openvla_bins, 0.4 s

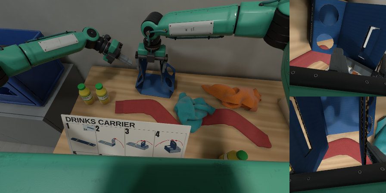R 29 -135 671, 0 55 83, 99 12 -7, 110. L -76 -172 712, 81 41 42, 58 -39 -72, 0. Base. Camera 681, 0 -55 -83

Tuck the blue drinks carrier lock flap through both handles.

128 128 129 128 129 127 255 127 128 128 128 128 128 1 128 128 128
